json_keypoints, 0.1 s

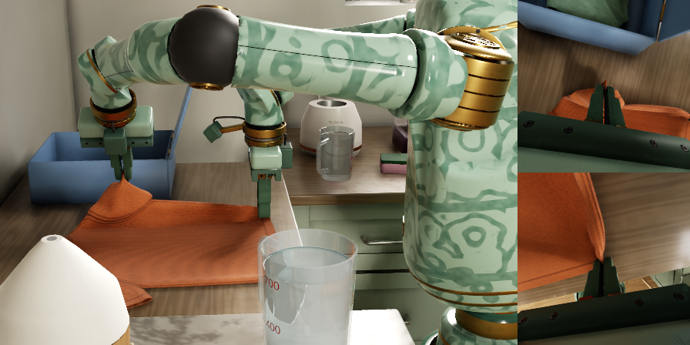R 389 37 25, 3 -8 -100, 29 -95 9, 4. L 615 91 93, 13 -43 -89, -96 -29 0, 4. Base. Camera 129 1166 460, 22 -93 -31, -97 -23 0
{"right": {"points": [385.9, 46.5, 144.5, 385.5, 47.9, 23.9, 392.4, 25.5, 25.9]}, "left": {"points": [598.9, 142.2, 199.8, 603.1, 87.3, 92.5, 626.4, 94.4, 92.5]}, "base": [0.0, 0.0, 0.000]}

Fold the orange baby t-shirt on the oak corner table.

{"right": {"points": [382.1, 61.2, 150.7, 383.6, 53.8, 30.3, 390.8, 30.7, 34.3]}, "left": {"points": [594.3, 160.7, 197.9, 598.8, 100.1, 93.6, 623.7, 107.7, 93.5]}, "base": [0.0, 0.0, -0.001]}
